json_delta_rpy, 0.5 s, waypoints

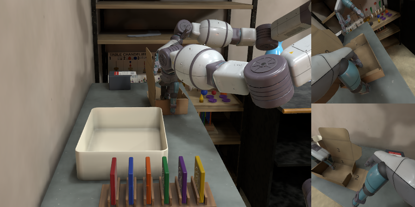R 746 -357 116, -20 50 -84, 96 29 -5, 85, tips 22 -14 152, 22 126 154, 8 56 98. L 722 -76 27, -3 8 -100, -34 94 8, 45, tips 21 -12 153, 21 -102 154, 9 -54 93. Base. Camera 650 1312 504, 9 -94 -32, -100 -10 1

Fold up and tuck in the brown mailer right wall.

{"right": {"position": {"x": 7.5, "y": -28.1, "z": -17.9}, "rotation": {"roll": -5.7, "pitch": -1.3, "yaw": 1.6}, "grip": 0.59, "thumb": {"thumb_x": -0.3, "thumb_y": 12.9, "thumb_z": 1.3}, "index": {"index_x": -0.2, "index_y": -8.4, "index_z": 0.4}, "middle": {"middle_x": 0.3, "middle_y": -1.5, "middle_z": -5.4}}, "left": {"position": {"x": -0.5, "y": 0.2, "z": -7.8}, "rotation": {"roll": 1.2, "pitch": 0.6, "yaw": -0.1}, "grip": 0.41, "thumb": {"thumb_x": 0.0, "thumb_y": -0.1, "thumb_z": 0.0}, "index": {"index_x": 0.0, "index_y": -9.1, "index_z": 0.0}, "middle": {"middle_x": 0.0, "middle_y": -0.1, "middle_z": 0.0}}}
